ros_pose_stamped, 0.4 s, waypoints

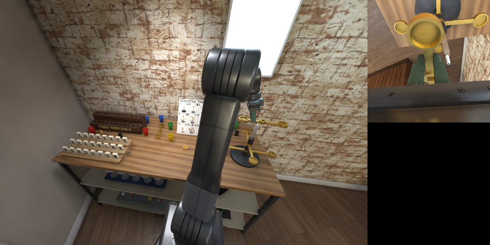R 513 -274 1121, -3 -31 -95, 99 -10 0, 13. Base. Head 9 36. Camera -82 12 1487, 80 12 -58, 15 -99 0
pose: {position: {x: 0.5128, y: -0.2736, z: 1.1211}, orientation: {x: 0.733, y: 0.662, z: -0.117, w: 0.104}}
gripper: {position: 0.0134}
base: {forward: 0.0000, left: 0.0000, turn_left: 0.000}
head: {pan: 0.149, tilt: 0.620}

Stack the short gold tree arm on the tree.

pose: {position: {x: 0.5453, y: -0.2761, z: 1.1150}, orientation: {x: 0.733, y: 0.662, z: -0.118, w: 0.105}}
gripper: {position: 0.0000}
